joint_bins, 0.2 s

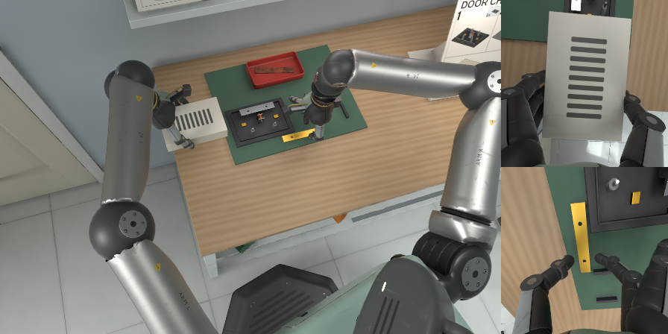R joints 122 43 -119 103 -79 21 162, 527 -264 42, -1 0 -100, 97 -26 -1, 30, tips 0 -25 145, 23 101 131, 0 23 146, -23 98 133. L joints 111 9 -118 48 -69 55 125, 673 55 98, -10 -43 -90, -98 21 1, 99, tips 0 59 145, 23 -57 146, 0 -57 146, -23 -57 146. Torso joints 526. Base. Camera 215 187 967, 29 -24 -93, -50 -86 7

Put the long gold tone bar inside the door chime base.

132 126 118 130 136 129 129 61 128 128 128 128 128 128 128 128 128 128 128 128 128 128 128 128 128 128 128 170 128 128 128 128 128 128 128 128 128 128 128 128 128 128 128 128
